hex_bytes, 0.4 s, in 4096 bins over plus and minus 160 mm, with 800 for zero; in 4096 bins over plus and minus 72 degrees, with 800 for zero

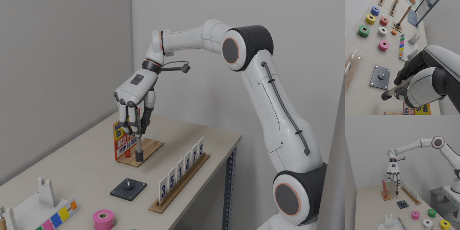R -105 597 1211, 0 100 1, -68 1 -73, 6, tips 21 53 176, 34 79 178, 9 80 178, -15 61 79, -31 59 72. Base. Camera 771, 0 41 91, 100 -1 0

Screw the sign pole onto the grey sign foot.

958B8585280480058EFFF800800800800800800800800800800800800800800800800800800
